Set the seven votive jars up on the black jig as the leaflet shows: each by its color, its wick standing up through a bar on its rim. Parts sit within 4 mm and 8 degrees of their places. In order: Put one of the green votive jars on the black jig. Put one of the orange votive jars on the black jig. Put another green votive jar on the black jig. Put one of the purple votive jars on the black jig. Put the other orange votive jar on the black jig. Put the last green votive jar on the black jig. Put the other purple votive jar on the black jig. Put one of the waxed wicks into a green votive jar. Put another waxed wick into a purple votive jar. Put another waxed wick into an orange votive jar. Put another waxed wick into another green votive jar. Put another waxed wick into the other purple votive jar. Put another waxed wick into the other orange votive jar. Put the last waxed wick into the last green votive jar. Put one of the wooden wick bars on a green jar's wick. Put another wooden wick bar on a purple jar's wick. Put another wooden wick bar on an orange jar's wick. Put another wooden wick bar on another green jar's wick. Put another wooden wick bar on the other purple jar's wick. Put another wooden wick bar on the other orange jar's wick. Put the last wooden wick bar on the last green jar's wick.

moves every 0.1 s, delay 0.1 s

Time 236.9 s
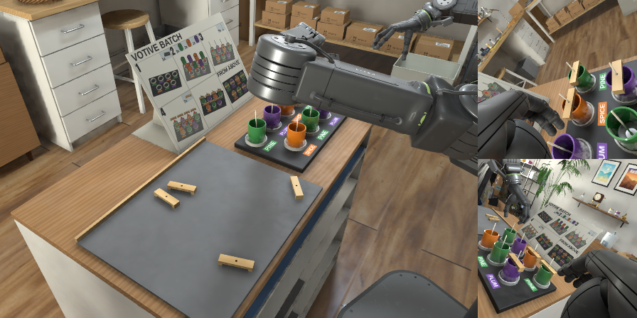C538 R619622542466590471406466505080t513490603i518589604m503590605r489590602l476588586e715589510 L537628487499600500508500400042t512488605i519434605m505433605r492466555l482467550e517569394

L500502470499523499500
L500502470499524499500
L500503470499524500500
L500503470500524500500
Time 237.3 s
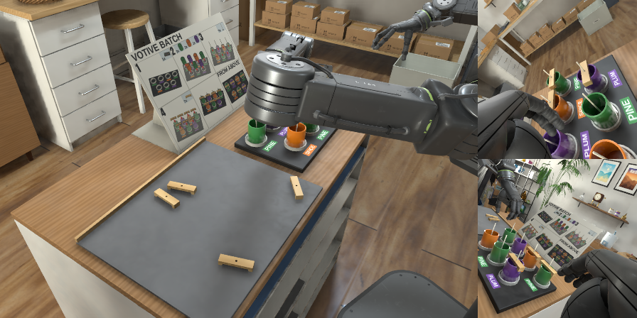C538 R619622542466590471406466505080t513490603i518589604m503590605r489590602l476588586e715589510 L537629477499600500481500402042t512488605i519434605m505433605r492466555l482467550e515572384

L500504469500523499500
L500504469500523499500
L500505469499523499500
L501505470499524500500
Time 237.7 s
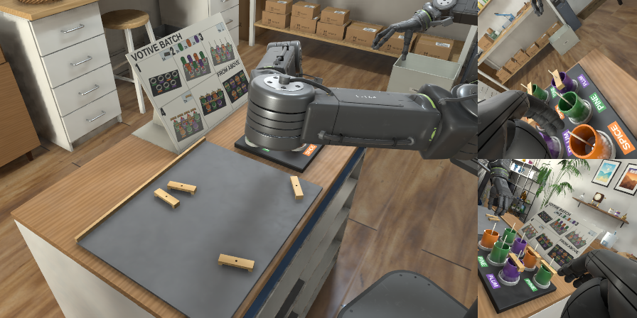C538 R619622542466590472406466505080t513490603i518589604m503590605r489590602l476588586e715589510 L537630467500600501455501411042t512488605i519434605m505433605r492466555l482467550e515576375

L501506470499524500500
L501507470499524500500e502504487
L500508470499524499500
L500508470499524499500
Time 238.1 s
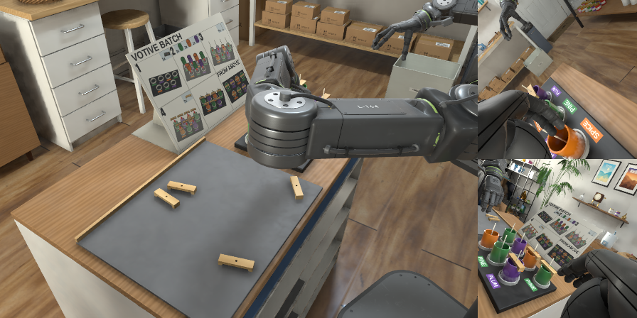C538 R619622542466590472406466505080t513490603i518589604m503590605r489590602l476588586e715589510 L537633457499600501432500426042t512488605i519434605m505433605r492466555l482467550e515579368

L500509470499523499500
L500511470499523500500
L500513469499523500500
L500515469499524500500
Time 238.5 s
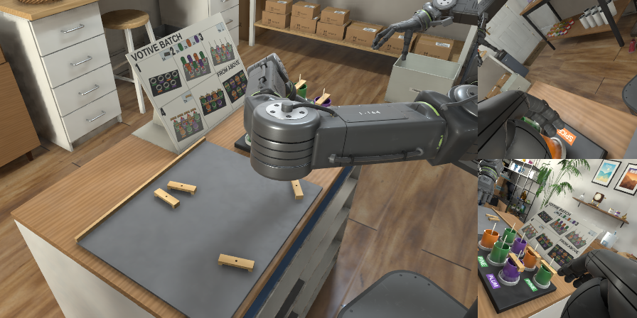C538 R619622542466590472406466505080t513490603i518589604m503590605r489590602l476588586e715589510 L537636447500600501415500447042t512488605i519434605m505433605r492466555l482467550e516581364

L500518470499524500500
L501521470499523500500
L501527472499522500500
L500531474499520500500
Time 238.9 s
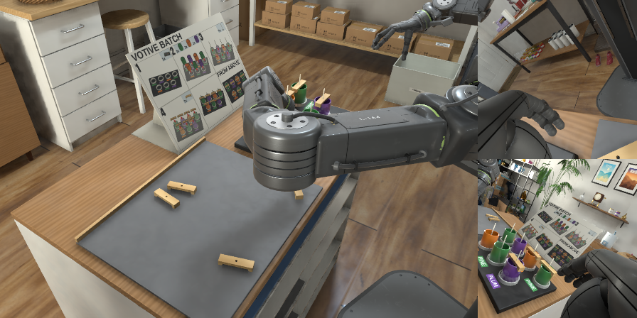C538 R619622542466590472406466505080t513490603i518589604m503590605r489590602l476588586e715589510 L537642437500600501404500472042t512488605i519434605m505433605r492466555l482467550e517584361

L500532480499515500500
L500530486499510500500
L501521493
hold
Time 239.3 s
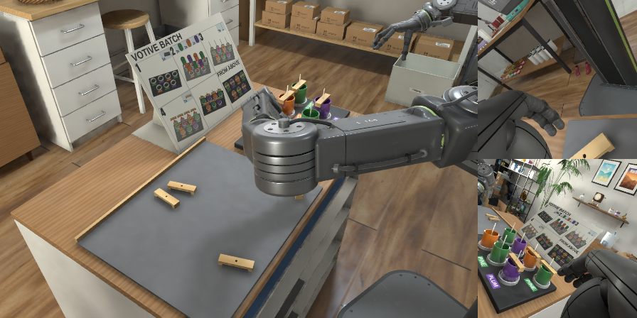C538 R619622542466590472406466505080t513490603i518589604m503590605r489590602l476588586e715589510 L536653431500600500401500489042t512488605i519434605m505433605r492466555l482467550e517586361

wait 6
L501499500
hold
hold
L501503499
L500506499500501500500e498497504
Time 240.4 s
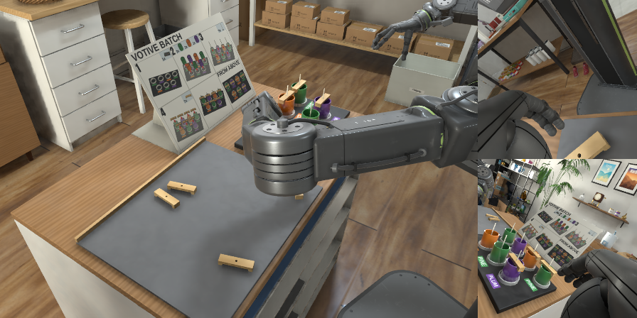C538 R619622542466590472406466505080t513490603i518589604m503590605r489590602l476588586e715589510 L537654431500600499401500489042t512488605i519434605m505433605r492466555l482467550e517587362

L500506499e499498504
hold
hold
L501500499
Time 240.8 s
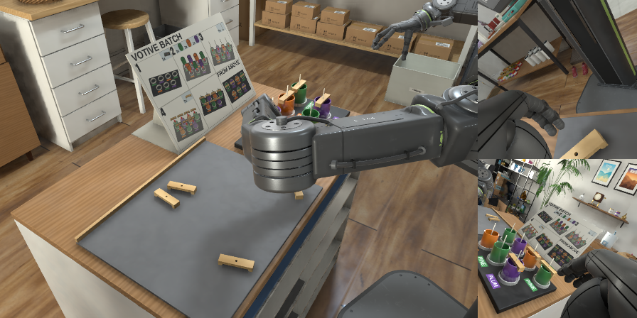C538 R619622542466590472406466505080t513490603i518589604m503590605r489590602l476588586e715589510 L537656431500600499400500490042t512488605i519434605m505433605r492466555l482467550e516587363

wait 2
L500504499501500500500t500495500i501505500m500505500
L500508500
L500513500t500495500i500505500m500505500
L500516500t500496500i500505500m500505500
